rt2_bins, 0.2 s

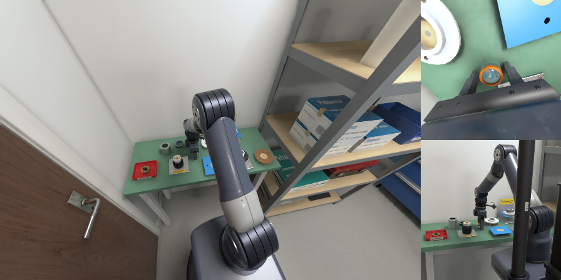R 552 74 17, 0 0 -100, -99 12 0, 59. Base. Camera 19 132 692, 66 -19 -72, -28 -96 0

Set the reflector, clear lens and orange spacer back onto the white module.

0 128 128 128 128 128 128 174 128 128 128
